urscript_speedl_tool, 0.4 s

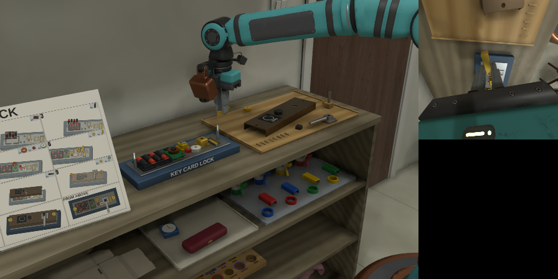R 21 477 1200, 0 100 1, 80 0 -60, 13. Base. Camera 592, -2 43 90, 100 4 0

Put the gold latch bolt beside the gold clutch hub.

speedl(in_tool([-0.077, 0.016, -0.001, 0.01, -0.01, -1.43]), a=5)
rq_move(255)
set_base([0.000, 0.000, 0.000])
